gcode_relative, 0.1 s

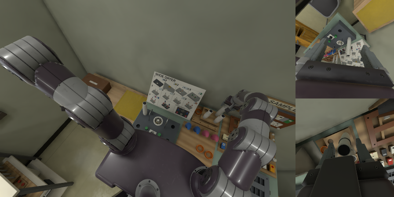R 641 -315 185, 25 -6 -97, -22 -98 0, 60. L 145 436 353, 25 -37 -90, 82 57 -1, 94. Base. Camera 4 32 969, 47 24 -85, 45 -89 0

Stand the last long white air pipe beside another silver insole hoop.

T1 G91 G1 X2.2 Y-0.5 Z-7.4
